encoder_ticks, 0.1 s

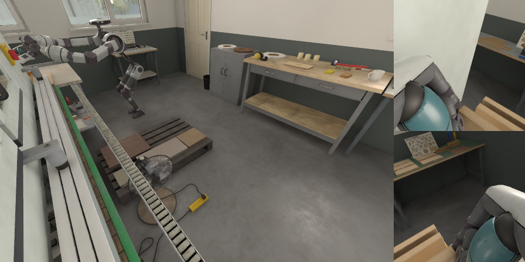R joints 120 26 -73 70 44 -68 107, 1070 -101 1084, 47 46 -75, 68 -73 -3, 0, tips 30 54 100, 26 60 154, 9 55 93. L joints 110 44 -61 77 36 -63 100, 1049 353 1079, 60 -35 -72, -59 -81 -9, 0, tips 30 -55 100, 23 -80 158, 9 -55 93. Torso joints 354. Base. Camera 735 2661 1518, -49 -62 -61, -78 63 -2
3411,2348,1212,2842,2544,1277,3268,0,30,54,100,26,60,154,9,55,93,3297,2549,1355,2928,2453,1328,3185,0,30,-55,100,23,-80,158,9,-55,93,354,0,0,2048

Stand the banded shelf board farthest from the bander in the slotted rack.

3420,2285,1213,2724,2553,1334,3220,0,30,54,100,32,29,137,8,55,94,3317,2491,1350,2834,2461,1377,3146,0,30,-54,100,30,-41,146,9,-55,93,354,0,0,2048
